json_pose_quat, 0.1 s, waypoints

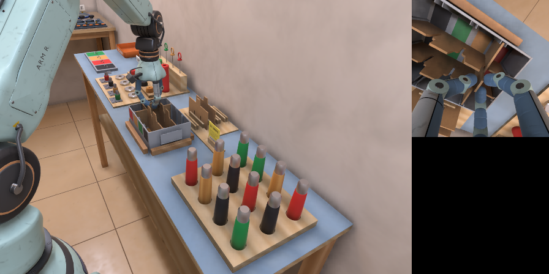R 487 189 69, -2 -2 -100, 38 93 -3, 12, tips 0 -14 147, 12 7 146, -12 7 147. Base. Camera -93 -438 518, 68 47 -57, 60 -80 5
{"arm": {"position": [0.487, 0.189, 0.069], "rotation": [0.006, -0.193, -0.981, 0.013], "gripper": 0.012, "thumb": [0.000, -0.014, 0.147], "index": [0.012, 0.007, 0.146], "middle": [-0.012, 0.007, 0.147]}, "base": [0.000, 0.000, 0.000]}

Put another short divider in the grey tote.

{"arm": {"position": [0.501, 0.178, 0.090], "rotation": [0.006, -0.293, -0.956, 0.012], "gripper": 0.018, "thumb": [0.000, -0.017, 0.147], "index": [0.015, 0.009, 0.146], "middle": [-0.015, 0.009, 0.147]}}
